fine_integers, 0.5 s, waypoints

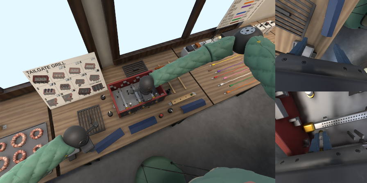R 644 -42 75, 0 0 -100, 100 -1 0, 11. L 503 360 131, 0 0 -100, -98 -21 0, 80. Base. Camera 330 186 905, 41 -23 -88, -41 -91 4
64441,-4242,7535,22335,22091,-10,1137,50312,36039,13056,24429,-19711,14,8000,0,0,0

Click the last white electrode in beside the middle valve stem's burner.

64360,-4209,7607,22328,22079,-32,2137,50209,36024,13119,24439,-19718,25,8000,-1,0,-1
